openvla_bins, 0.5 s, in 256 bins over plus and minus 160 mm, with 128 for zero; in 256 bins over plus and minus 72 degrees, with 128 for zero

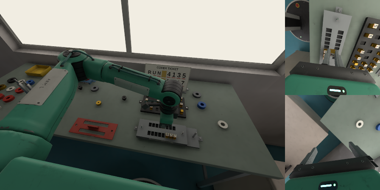R 602 93 378, 1 70 71, -70 -50 50, 110. L 100 136 534, 1 69 72, 18 -71 68, 15. Base. Camera 569, 0 -70 -72

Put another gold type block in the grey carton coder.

128 128 128 128 128 128 255 129 157 135 128 128 128 21 128 128 128
